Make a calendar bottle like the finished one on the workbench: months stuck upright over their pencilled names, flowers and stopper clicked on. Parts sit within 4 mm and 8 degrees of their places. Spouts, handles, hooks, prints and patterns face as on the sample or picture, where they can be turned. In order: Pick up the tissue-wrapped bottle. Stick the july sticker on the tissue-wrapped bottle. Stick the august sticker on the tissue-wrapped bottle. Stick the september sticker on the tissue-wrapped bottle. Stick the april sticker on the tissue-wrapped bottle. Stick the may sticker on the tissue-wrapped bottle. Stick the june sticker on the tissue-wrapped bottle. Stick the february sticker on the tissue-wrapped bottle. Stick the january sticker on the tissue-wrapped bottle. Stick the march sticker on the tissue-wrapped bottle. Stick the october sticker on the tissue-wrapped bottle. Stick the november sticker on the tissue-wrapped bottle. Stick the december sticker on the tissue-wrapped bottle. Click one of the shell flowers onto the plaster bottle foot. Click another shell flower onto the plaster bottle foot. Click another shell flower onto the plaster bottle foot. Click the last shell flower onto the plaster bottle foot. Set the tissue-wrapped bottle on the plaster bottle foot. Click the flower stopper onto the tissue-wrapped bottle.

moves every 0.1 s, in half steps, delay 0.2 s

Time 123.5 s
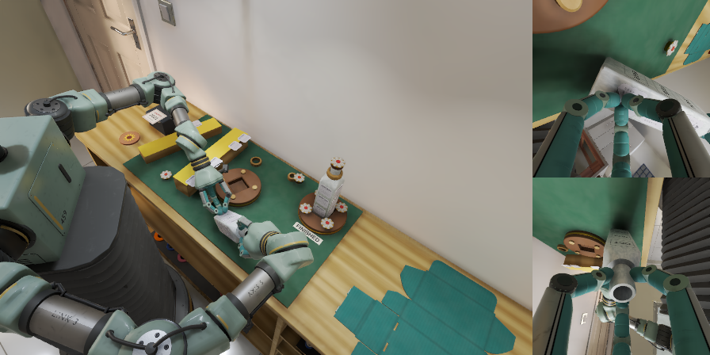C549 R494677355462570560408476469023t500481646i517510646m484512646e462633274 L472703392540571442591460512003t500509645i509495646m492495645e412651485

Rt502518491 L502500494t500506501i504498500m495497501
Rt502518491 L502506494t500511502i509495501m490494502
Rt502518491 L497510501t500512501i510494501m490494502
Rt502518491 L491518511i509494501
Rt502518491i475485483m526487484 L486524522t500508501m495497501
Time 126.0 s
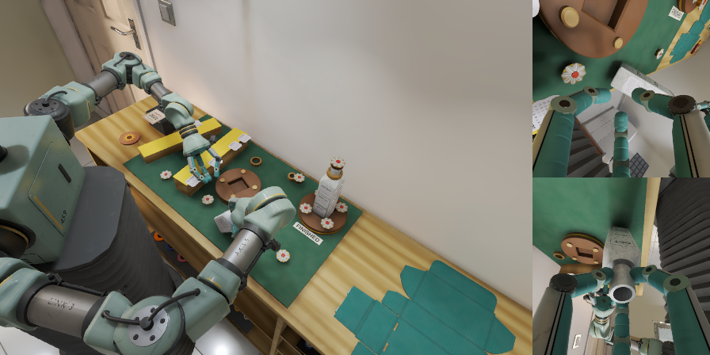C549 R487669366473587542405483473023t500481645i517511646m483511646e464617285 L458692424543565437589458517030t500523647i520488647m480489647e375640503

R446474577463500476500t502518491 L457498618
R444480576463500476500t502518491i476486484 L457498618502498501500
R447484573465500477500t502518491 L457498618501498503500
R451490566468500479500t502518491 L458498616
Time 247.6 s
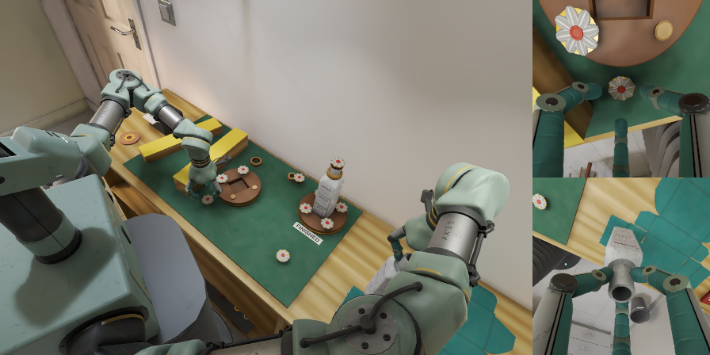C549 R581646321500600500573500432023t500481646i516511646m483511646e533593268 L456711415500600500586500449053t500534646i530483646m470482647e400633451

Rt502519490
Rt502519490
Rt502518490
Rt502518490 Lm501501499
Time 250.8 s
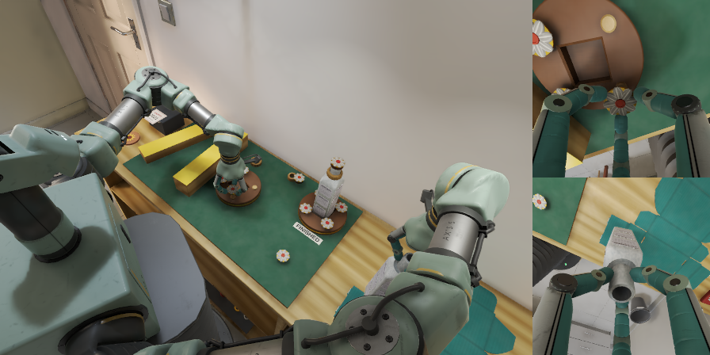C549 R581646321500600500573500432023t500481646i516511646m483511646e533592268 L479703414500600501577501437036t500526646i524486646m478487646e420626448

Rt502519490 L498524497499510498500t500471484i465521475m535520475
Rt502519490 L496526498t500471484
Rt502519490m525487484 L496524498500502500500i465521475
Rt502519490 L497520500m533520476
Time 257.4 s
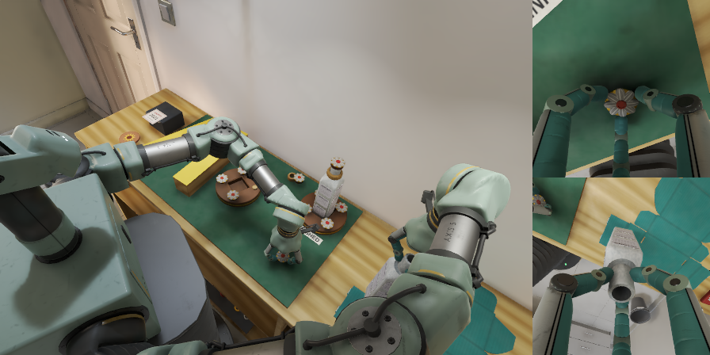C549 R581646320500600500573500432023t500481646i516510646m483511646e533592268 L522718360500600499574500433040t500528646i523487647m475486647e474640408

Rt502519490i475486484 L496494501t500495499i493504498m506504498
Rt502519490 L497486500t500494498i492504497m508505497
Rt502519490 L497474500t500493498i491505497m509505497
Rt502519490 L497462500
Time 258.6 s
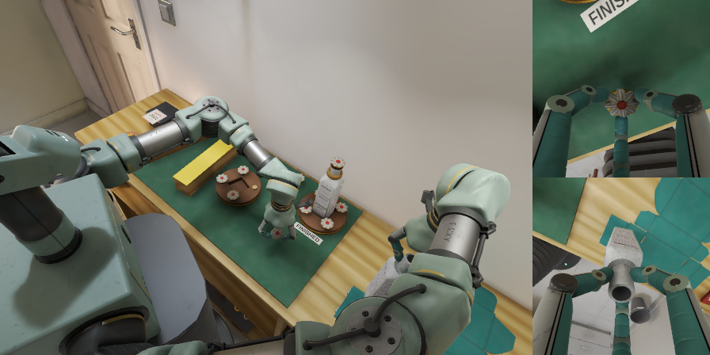C549 R581646321500600500573500432023t500481646i516511646m483511646e533592268 L515705379500600500577500436037t500527646i522487646m476486646e461629425

Rt502519490 L455484620500494500500
Rt502519490 L455486620501494502500
Rt502519490 L455486620501492502500
Rt502519490 L455488620500492500500
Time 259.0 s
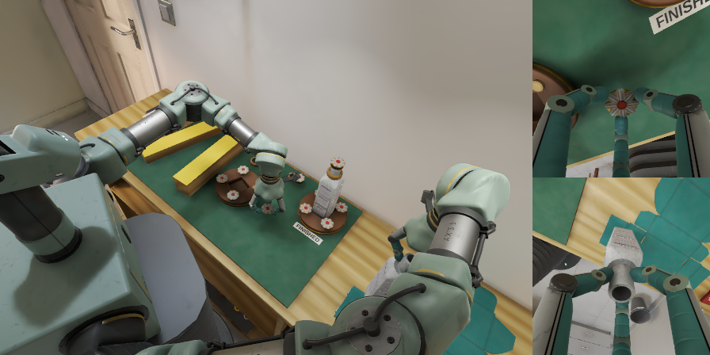C549 R581646321500600500573500432023t500481646i516511646m483511646e533592268 L508702400500600499579499439036t500527646i522487646m476487646e446627437

Rt502519490 L459496605502492499500
Rt502519490 L467508585
Rt502519490 L478512555503496500500
Rt502519490
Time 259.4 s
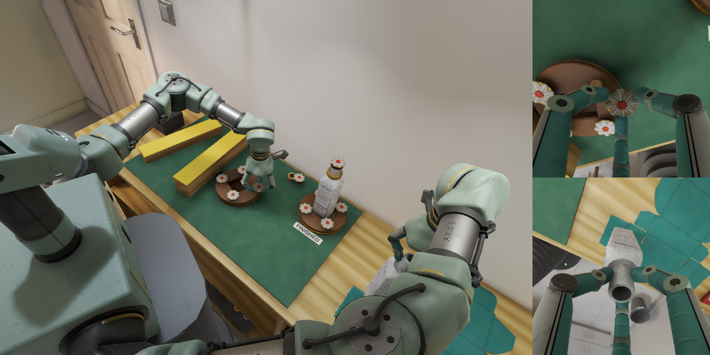C549 R581646321500600500573500432023t500481646i516511646m483511646e533592268 L500701421500600499582500443036t500527646i522487646m476487646e434626443

Rt502519490
Rt502519490 L499498498500500500500
Rt502519490i476485484
Rt502519490
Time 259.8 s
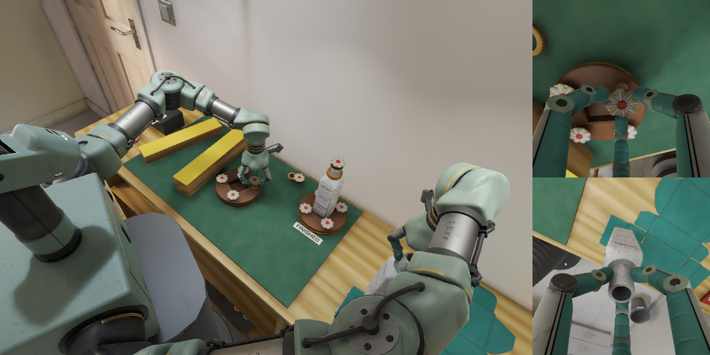C549 R581646321500600500573500432023t500481646i516511646m483511646e533592268 L499703426500600500583500444036t500527646i522487646m476487646e432627444

Rt502519490 L497504500500502500500t500484494i481512491m520513490
Rt502519490 L499514498500506500500t500474487i470518480m531519479
Rt502519490 L499522498500508500500t500471484i466520475m535521475
Rt502519490 L498526497t500470484i466520475m535521475
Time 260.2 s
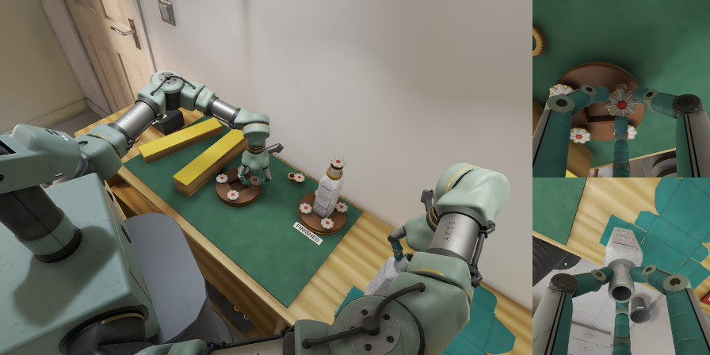C549 R581646321500600500573500432023t500481646i517510646m484511646e533592268 L499704426500600500582500443035t500526646i521488646m477487646e432627444

Rt502519490i475486484 L499522498i466519476
Rt502519490 L497520500t500471484
Rt502519490 L497516500
Rt502519490 L497516500
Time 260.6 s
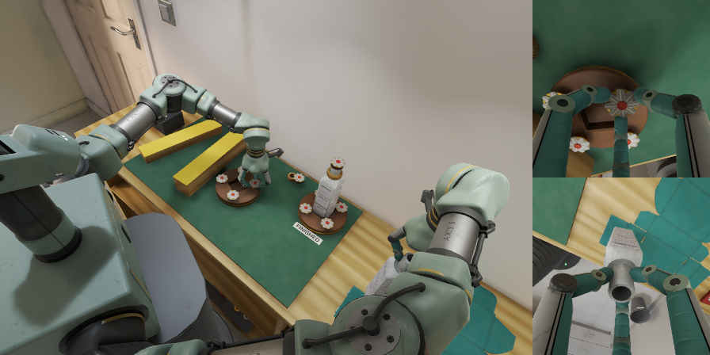C549 R581646321500600500573500432023t500481646i516511646m483511646e533592268 L499708426500600500580500441034t500526646i521488645m478487645e433630444

Rt502519490 L499516498
Rt502519490 L499516498
Rt502519490 L496518498
Rt502519490
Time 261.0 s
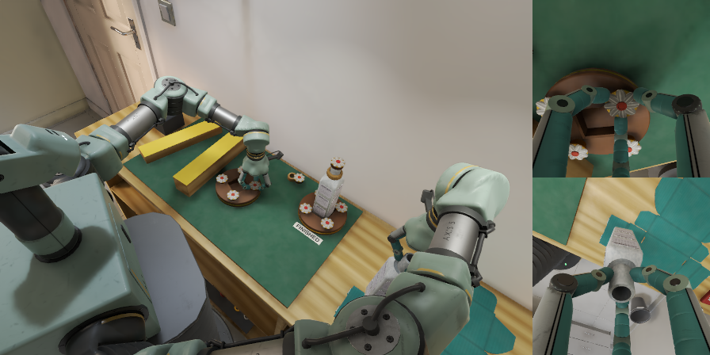C549 R581646321500600500573500432023t500481646i516511646m483511646e533592268 L499711426500600500581500441034t500525645i521488645m478486645e433631444

Rt502519490 L496510498
Rt502519490 L496500498m534523475
Rt502519490 L496498498
Rt502519490
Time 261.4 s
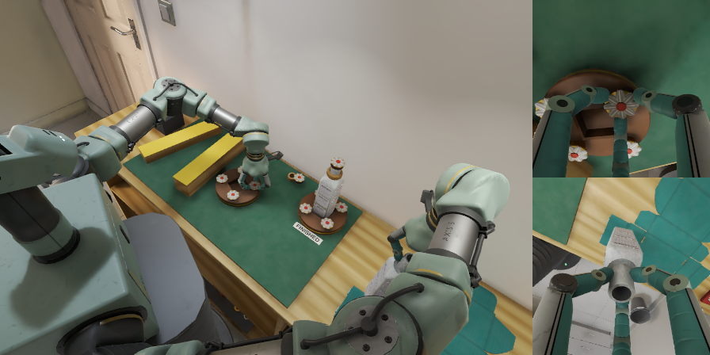C549 R581646321500600500573500432023t500481646i516511646m483511646e533592268 L499711426500600500581500441034t500525645i521487645m478486645e433631444

Rt502519490 L498498497499500498500
Rt502519490
Rt502519490
Rt502519490 Lt500474486i467520477m533522476
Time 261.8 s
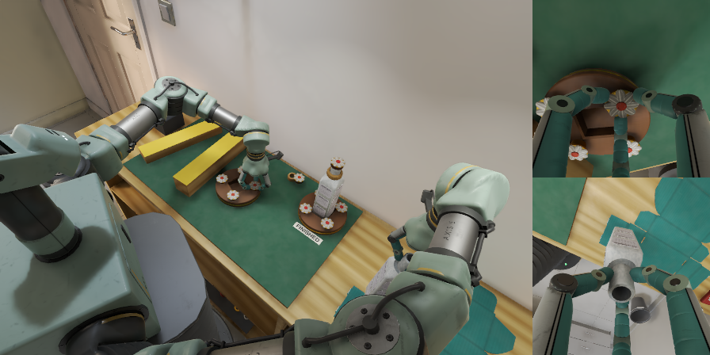C549 R581646321500600500573500432023t500481646i516511646m483511646e533592268 L499711426500600500581500441034t500525645i521487645m478486645e433631444

R485492493t502519490 Lt500487495i483510492m517512492
R465490485500496500500t502519490 L498496497t500501500i500500501m500500501
R439484477500492500500t502519489i476486484 L498494497t500501500i501499500m499499500
R419480469500490500500t502519490 L498492497t500502500i502499500m498499500
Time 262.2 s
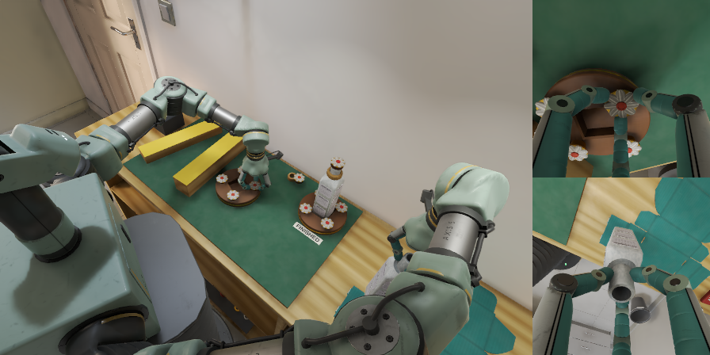C549 R580646320500600500573500432023t500481646i516511646m483511646e532592266 L499711426500600500581500441035t500525645i521487646m477486646e433631444

R407476465500490500500t502519490m524486485 L499482498t500503499i502499499m498499499
R400474463500490500500t502519490 L497466500t500509501i508495500m493497500
R407476465500490500500t502519490 L497446500i510495500
R419480469501490502500t502519490 L497432500t500506501i507496500
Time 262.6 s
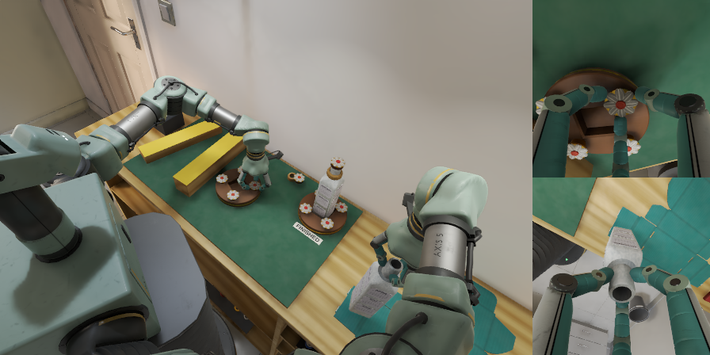C549 R566643315500600500577500437023t500481646i516511646m483511646e529588252 L499709426500600499581500441042t500529645i525485646m474484646e433630444

R443486479t502519490 L497412500i503499500
Rt502519490 L498394501t500502500m498499500
Rt502519490 L500378500
R497494500t502519490 L499372498
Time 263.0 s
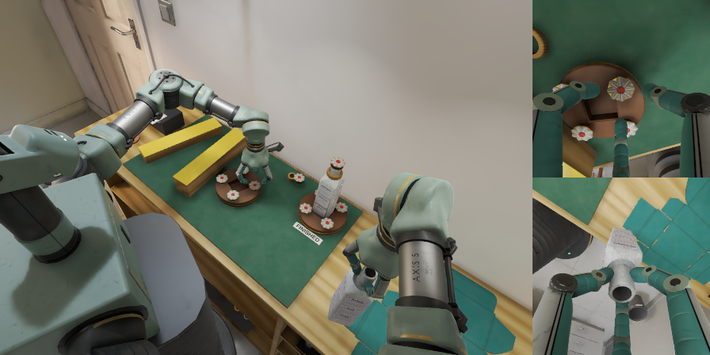C549 R553641310500600501581500441023t500481646i516511646m483511646e527587244 L499697426500600499580499441057t500537646i533481646m469482646e431622444

Rt502519490 L497370500
Rt502519490 L497370500
Rt502519490 L497372500
Rt502519490 L496372498
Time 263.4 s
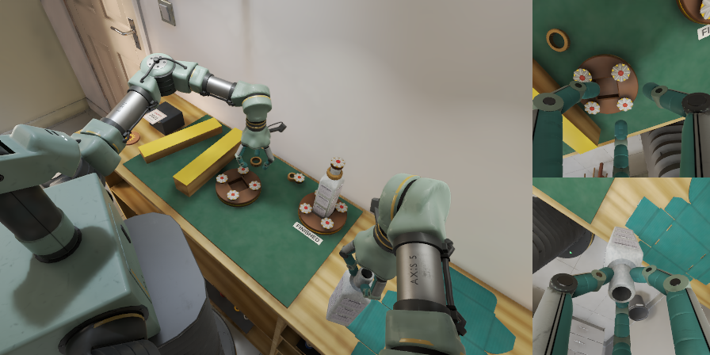C549 R553641310500600501580501441023t500481646i516511646m483511646e527587244 L499675426501600499581499441059t500538646i533481646m468481646e429609442

Rt502519490 L497382500
R497496500t502519490 L497396500
Rt502519490 L497426500
Rt502519490 L497458500
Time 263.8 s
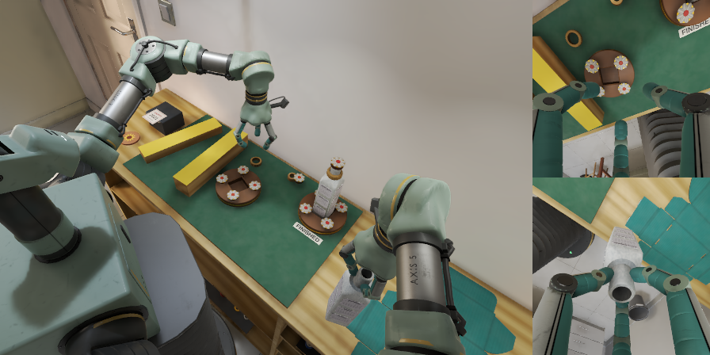C549 R553641310500600501580501441023t500481646i516511646m483511646e527587244 L499653426500600499581499441059t500538646i533481646m468481646e429597438

Rt502519490
Rt502519490
Rt502519490
Rt502519490
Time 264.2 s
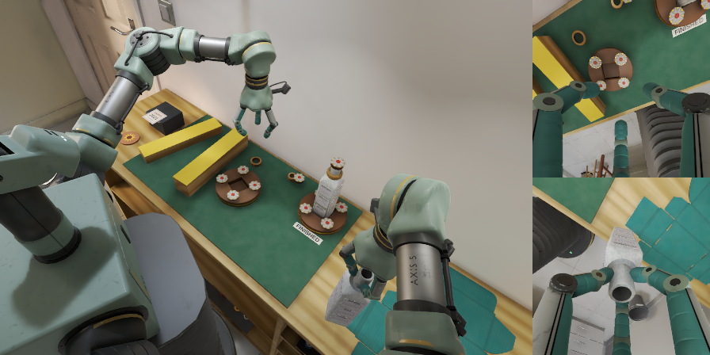C549 R553641310500600501580501441023t500481646i516511646m483511646e527587244 L499646426500600499580499441059t500538646i533481646m468481646e429594437

Rt502519490
Rt502519490
Rt502519490
R496494501t502519490
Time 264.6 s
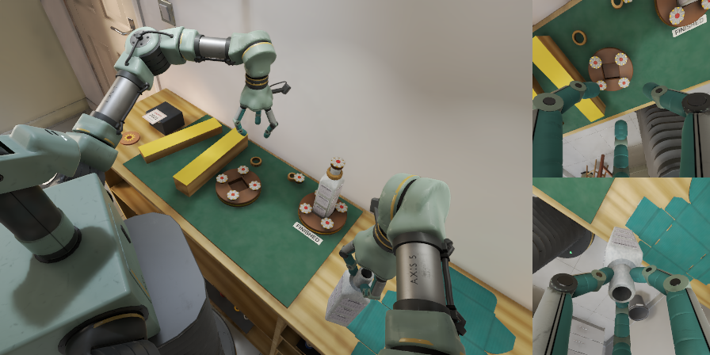C549 R553641310500600501580501441023t500481646i516511646m483511646e527587244 L499646426500600499581499441059t500538646i533481646m468481646e429594437

Rt502519490
Rt502519490
Rt502519490
Rt502519490
Rt502519490m524487485 B500500501
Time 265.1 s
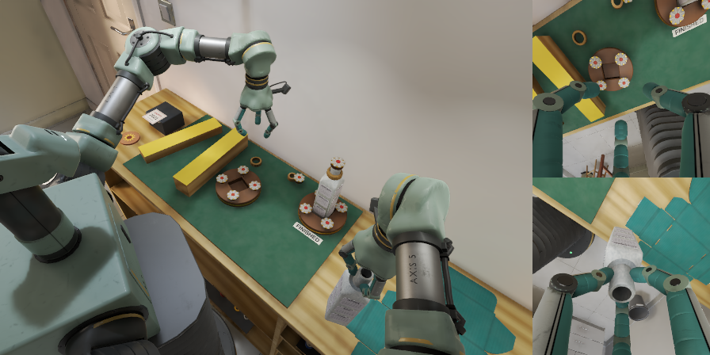C549 R553641311500600501580501441023t500481646i516511646m483511646e527587244 L499646426500600499581499441059t500538646i533481646m468481646e429594437

Rt502519490 B500502510
Rt502519490 B499505525
Rt502519490 B498508541
Rt502519490 B498511554
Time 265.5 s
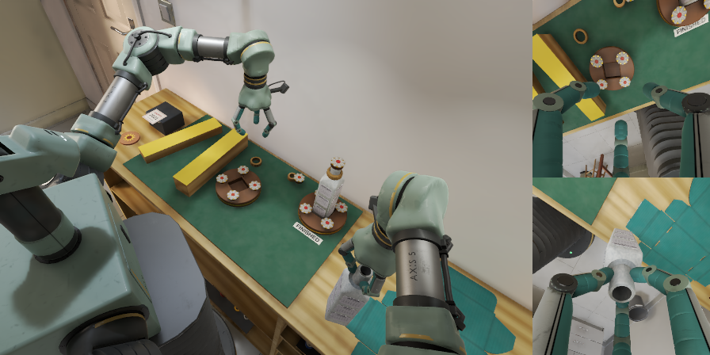C549 R552641315499600501582501443023t500481646i516511646m484511646e528587249 L495646429500600500582500443059t500538646i533481646m468481646e424594438

Rt502519490i476486485 B498514564
Rt502519490 B497515569
Rt502519490 B497514570
Rt502519490 L498496494 B497513566
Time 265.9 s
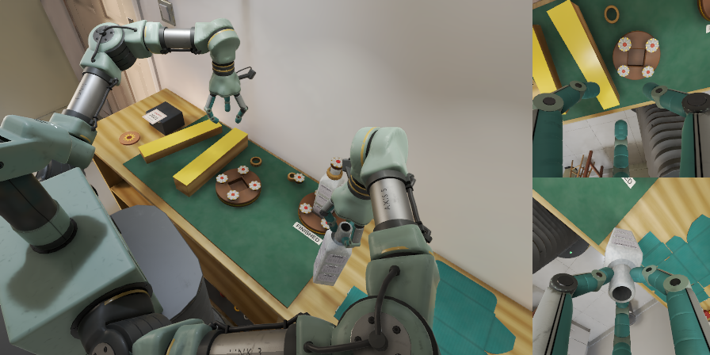C549 R545641344499600500591501459023t500482646i517511646m484511646e533586274 L468646446500600499591499459059t500538646i533481646m468481646e397594442

Rt502519490 B498512559
Rt502519490 B498510547
Rt502519490i476485484 B499506532
Rt502519490 B499503515
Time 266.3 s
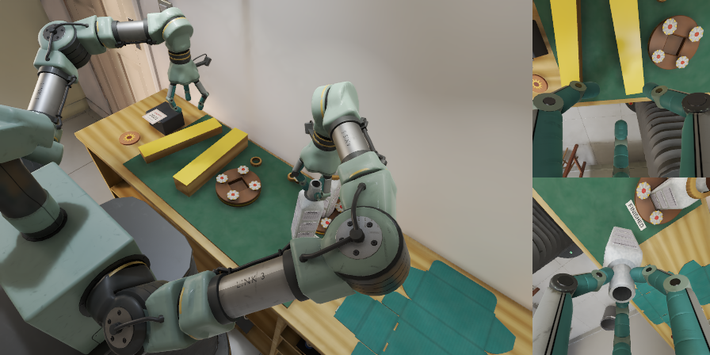C549 R532640370500600500597500475023t500482645i517511646m484511646e534586299 L439646457501600499597499475059t500538646i533481646m468481646e370594440

Rt502519490m524486485 B500502510
R505498493t502519490i476486484 B501504519
Rt502519490 B502507535
Rt502519490i475486484 B503510550
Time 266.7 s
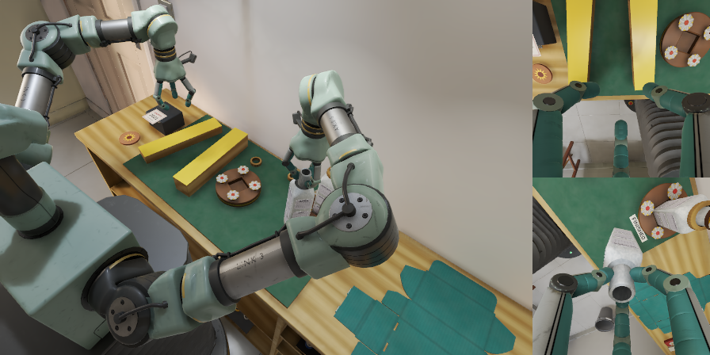C549 R529641376499600501598501480023t500481646i517511646m484511646e533587306 L432646458500600500598500480059t500538646i533481646m468481646e363594439

Rt502519490 B503513562
Rt502519490 B504514569
Rt502519490 B504515571
Rt502519490 B503514570
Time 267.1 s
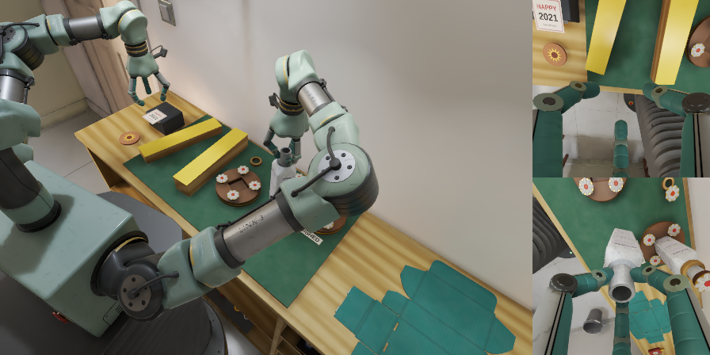C549 R513641402499600500600501497023t500482646i516511646m483511646e530586333 L402646466500600500600499498059t500538646i533481646m468481646e339594434

Rt502519490i476485484 B502513564
Rt502519490 B502511554
Rt502519490 B502508541
Rt502519490 B502505525
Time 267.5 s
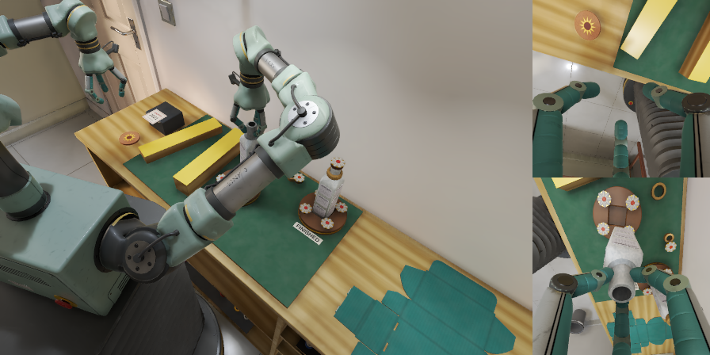C549 R491641424499600500599501516023t500482646i517511646m483511646e521587359 L370646466501600500599499516059t500538646i533481646m468481646e314594423

Rt502519490
Rt502519490
Rt502519490
Rt502519490
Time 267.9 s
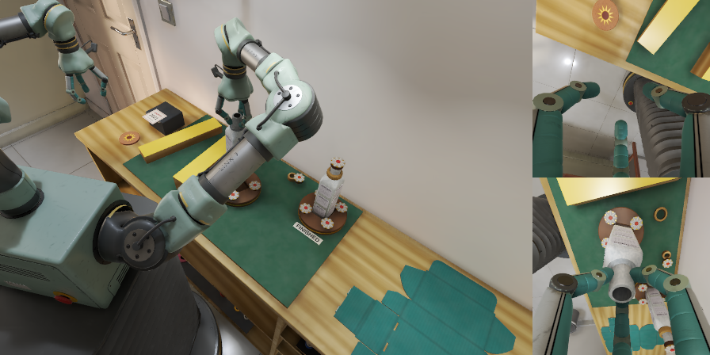C549 R485641429499600500598501520023t500481646i517511646m483511646e518587366 L363646466501600500598499521059t500538646i533481646m468481646e309594421

Rt502519490
Rt502519490
Rt502519490
Rt502519490
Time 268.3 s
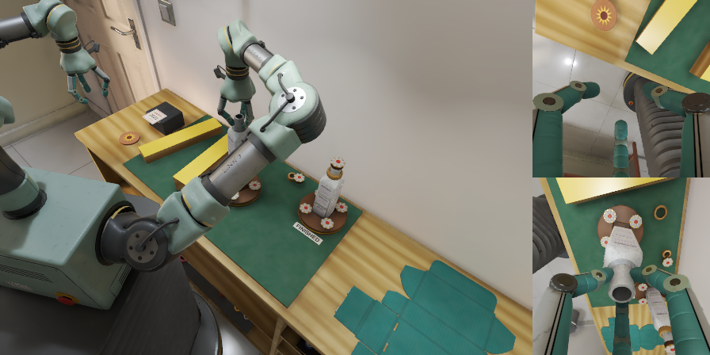C549 R486641429499600500598501520023t500481646i517511646m483511646e518587366 L363646466501600500598499521059t500538646i533481646m468481646e309594421

Rt502519490
Rt502519490
Rt502519490
Rt502519490i475486484
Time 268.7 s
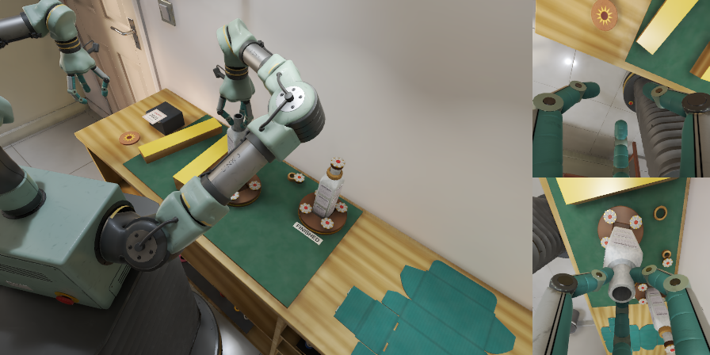C549 R486641429499600500598501520023t500481646i517511646m483511646e518587366 L363646466501600500598500521059t500538646i533481646m468481646e309594421

R497500497t502519490
R490512498500498500500t502519490
R486526499500496498500t502519490
R486532499t502519490
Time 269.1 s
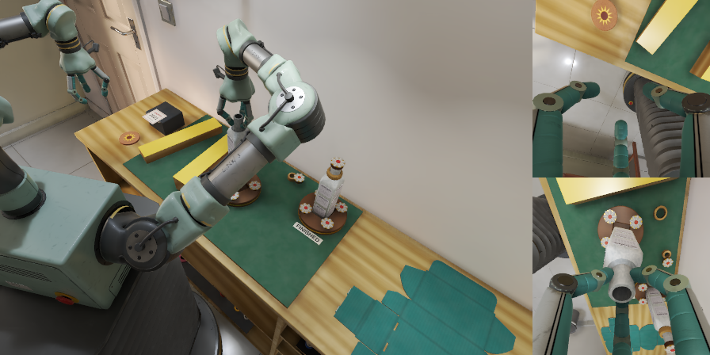C549 R485642429499600500598501521023t500482646i516511646m483511646e518587366 L363646466501600500598499521059t500538646i533481646m468481646e309594421

R490528500t502519490
R494516499t502519490
Rt502519490
Rt502519490
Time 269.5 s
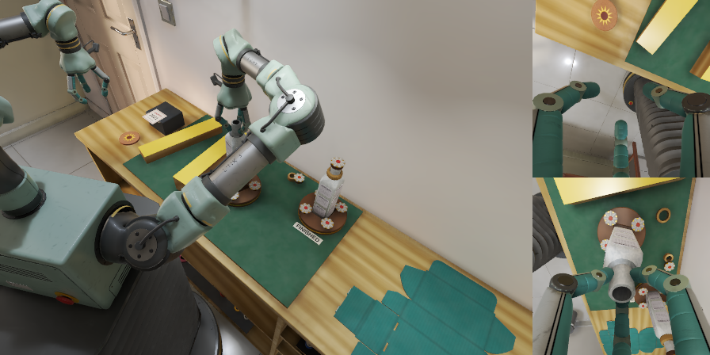C549 R483648429500600500598500522023t500482646i516511646m483511646e519590368 L363646466501600500598499521059t500538646i533481646m468481646e309594421

Rt502519490
Rt502519490
R498500498t502519490
R498514500498500500500t502519490
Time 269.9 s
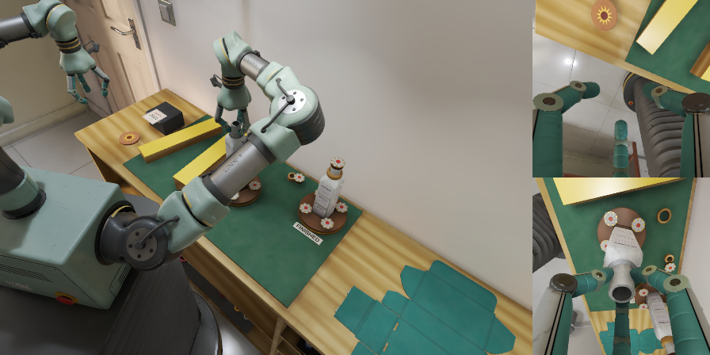C549 R483648429500600500598500522023t500482646i516511646m483511646e519590368 L363646466501600500598499521059t500538646i533481646m468481646e309594421

R498530502497500497500t502519490i476485484
R498536500t502519490
R498534500t502519490m524487485
R500528498t502519490i475485484
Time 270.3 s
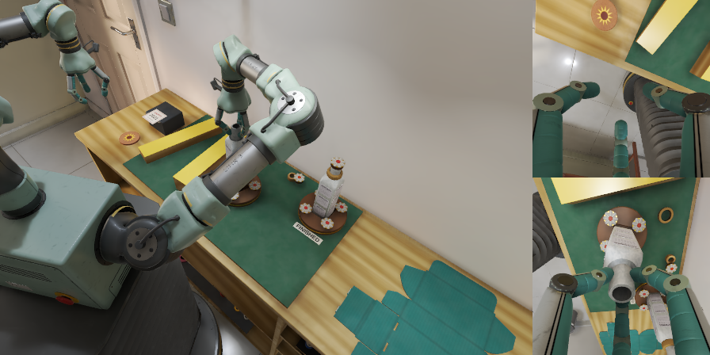C549 R483653430501600499597499522023t500482646i516511646m483511646e519592369 L363646466501600500598499521059t500538646i533481646m468481646e309594421

R498524498t502519490
R499522496t502519490i476486484
R499522496t502519490
R498520498t502519490
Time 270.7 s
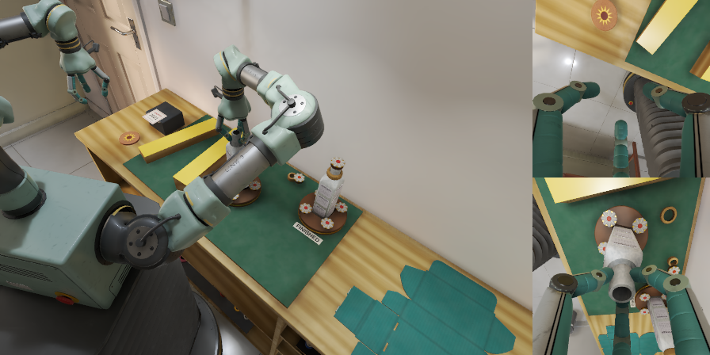C549 R483658430501600499598499522023t500482646i517511646m484511646e520595370 L363646466501600500598499521059t500538646i533481646m468481646e309594421

R498518498t502519490
R498514498t502519490
R498510498t502519490
Rt502518490
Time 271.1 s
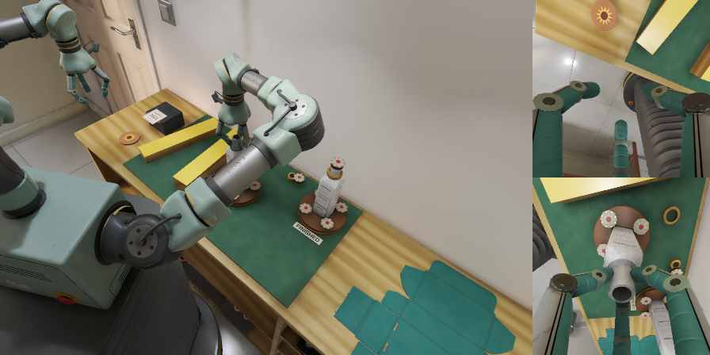C549 R483662430501600498598499522023t500482645i516511646m484511646e520597371 L363646466501600500598499521059t500538646i533481646m468481646e309594421

Rt502518490
Rt502519490
Rt502518490i477486485
Rt502518491m524486485
Rt502518491
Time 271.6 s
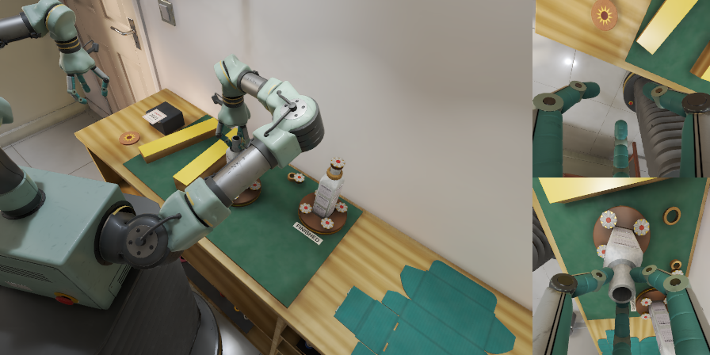C549 R483663430501600499598499522023t500482645i516511646m484511646e520597371 L363646466501600500598499521059t500538646i533481646m468481646e309594421

Rt502518491i476486485
R501502496t501512494i484490491m517491491
R500500498t500503499i496498499m504498499
R500496498t500499500i501500500m499501500
Rt500498500i502501500m498501500
R501492496t500497500i502502500m497502500
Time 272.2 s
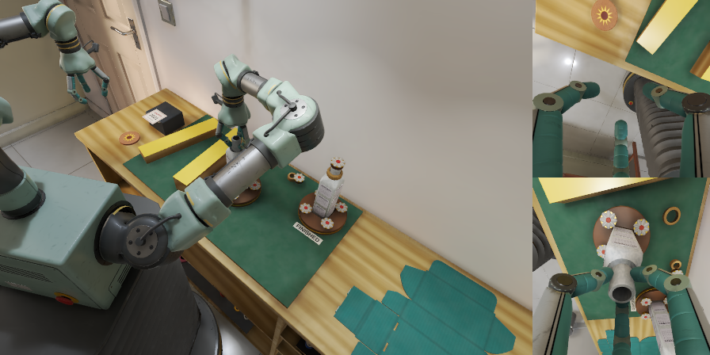C549 R483663430501600499598499522026t500480646i518511646m482512647e520597371 L363646466501600500598499521059t500538646i533481646m468481646e309594421

R501478496t500495500i504503500m495503500
R500460498t500485500i512506500m488506500
R498440498i512506500m488506500
R501434504m491504500
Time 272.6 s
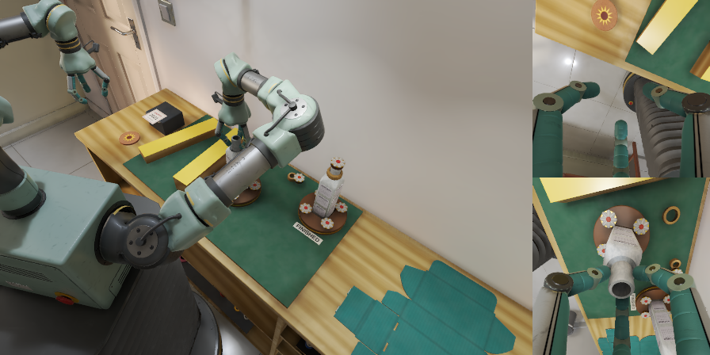C549 R483660430501600499598499522040t500472646i523515646m476515647e520596370 L363646466501600500598500521059t500538646i533481646m468481646e309594421

R511448525t500497500
R523474552
R536510576502500502500i501500500
R543536590
